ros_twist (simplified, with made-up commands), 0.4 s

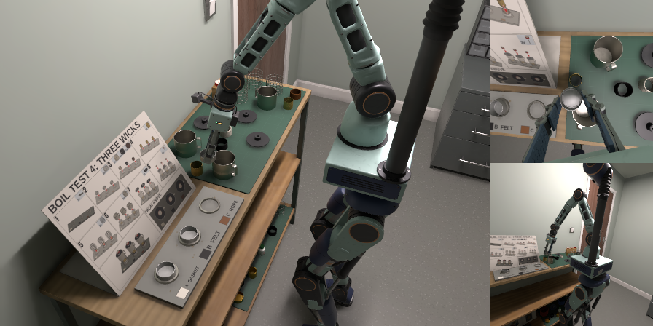R 458 164 120, 26 8 -96, 31 -95 0, 48. Base. Camera -32 1083 1004, 28 -69 -67, -93 -38 0

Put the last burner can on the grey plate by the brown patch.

twist: {linear: {x: -0.112, y: 0.240, z: -0.033}, angular: {x: 0.00, y: -0.02, z: 0.70}}
gripper: {position: 0.041}
cmd_vel: {linear: {x: 0.000, y: 0.000}, angular: {z: 0.000}}
